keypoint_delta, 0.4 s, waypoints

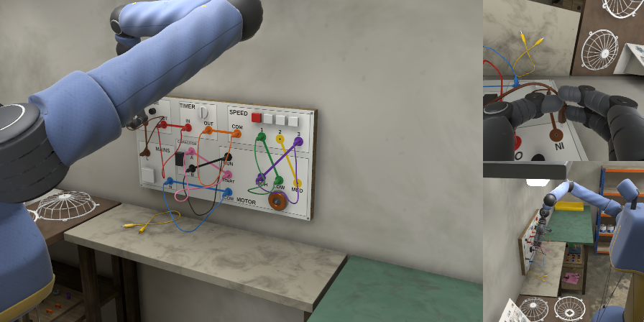R -381 353 1558, -18 93 32, -87 -30 38, 0, tips 0 -12 158, 15 2 159, -15 12 160. Base. Camera 1526, 0 29 96, 100 1 0

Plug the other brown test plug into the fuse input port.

R512511521498497505499496506t500522486i500484489m500479488 B500500500
